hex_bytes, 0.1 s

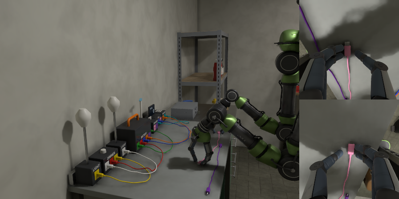R 397 508 1451, 0 100 10, 100 0 -6, 30, tips 0 -24 146, 12 22 147, -12 23 147. L 209 508 1066, -6 100 -7, -76 0 66, 27, tips 0 22 146, 12 -21 146, -12 -22 147. Base. Camera 526, -1 20 98, 100 4 0

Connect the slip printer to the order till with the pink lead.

800800800800800800C4C800800800800800800800800800800800800800800800C99800800800800800800800800800800800800
